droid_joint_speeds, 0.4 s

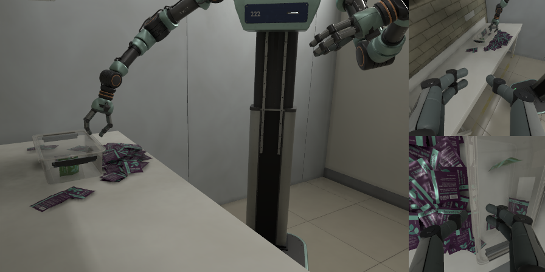R joints -33 61 65 68 -30 24, 258 -716 137, 24 -24 -94, 67 -66 34, 32, tips 0 -25 145, 12 24 147, -12 24 147. L joints 30 16 90 79 -106 7, 537 132 479, -2 -86 -51, -94 19 -28, 32, tips 0 25 145, 12 -24 146, -12 -24 147. Torso joints 919. Camera 1432 64 477, -94 -24 -26, -25 97 0

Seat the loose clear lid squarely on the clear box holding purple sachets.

[-0.19, 0.41, 0.42, 0.25, -0.40, 0.36, 0.74, 0.000, 0.000, 0.000, 0.000, 0.000, 0.000, 0.000, 0.000, 0.000, 0.00, 0.00, 0.00, 0.00, 0.00, 0.00, 0.75, 0.000, 0.000, 0.000, 0.000, 0.000, 0.000, 0.000, 0.000, 0.000, 0.000]
